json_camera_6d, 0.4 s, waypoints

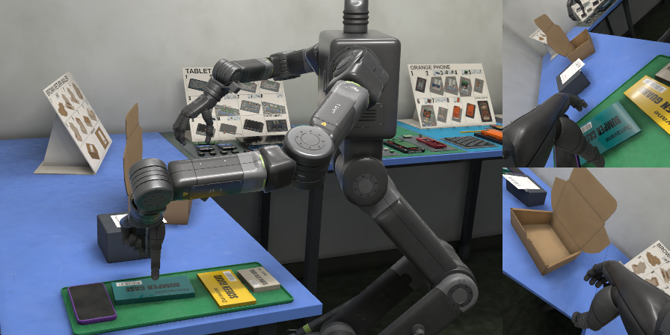R -167 -82 1998, -4 96 28, -90 8 -42, 62, tips 15 8 124, 21 85 125, 4 85 125, -12 86 122, -27 88 109. L -198 186 1317, -3 96 28, 30 28 -91, 95, tips 15 8 124, 24 -101 125, 6 -102 126, -10 -40 67, -21 -39 59. Base. Camera 623, 4 -96 -28
{"right": {"position": [-0.167, -0.082, 1.998], "rotation": [0.425, 0.266, -0.865, -0.904, 0.084, -0.419], "gripper": 0.062, "thumb": [0.015, 0.008, 0.124], "index": [0.021, 0.085, 0.125], "middle": [0.004, 0.085, 0.125], "ring": [-0.012, 0.086, 0.122], "little": [-0.027, 0.088, 0.109]}, "left": {"position": [-0.198, 0.186, 1.317], "rotation": [0.955, -0.051, 0.294, 0.296, 0.276, -0.914], "gripper": 0.095, "thumb": [0.015, 0.008, 0.124], "index": [0.024, -0.101, 0.125], "middle": [0.006, -0.102, 0.126], "ring": [-0.010, -0.040, 0.067], "little": [-0.021, -0.039, 0.059]}, "base": [0.000, 0.000, 0.000]}

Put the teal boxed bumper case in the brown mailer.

{"right": {"position": [-0.167, -0.082, 1.998], "rotation": [0.425, 0.266, -0.865, -0.904, 0.084, -0.419], "gripper": 0.062, "thumb": [0.015, 0.008, 0.124], "index": [0.021, 0.086, 0.125], "middle": [0.004, 0.085, 0.125], "ring": [-0.012, 0.085, 0.122], "little": [-0.027, 0.088, 0.109]}, "left": {"position": [-0.199, 0.228, 1.333], "rotation": [0.954, -0.050, 0.294, 0.296, 0.276, -0.914], "gripper": 0.089, "thumb": [0.015, 0.003, 0.126], "index": [0.024, -0.097, 0.127], "middle": [0.006, -0.099, 0.126], "ring": [-0.010, -0.040, 0.065], "little": [-0.021, -0.040, 0.059]}, "base": [0.000, 0.000, 0.000]}
